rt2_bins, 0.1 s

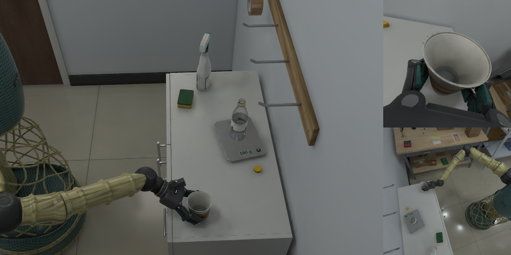R 902 -502 898, 80 -26 -53, -32 -95 -1, 73. Camera 841 -1312 2291, 3 66 -75, 100 -4 0

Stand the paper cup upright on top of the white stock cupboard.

0 128 128 128 128 128 128 92
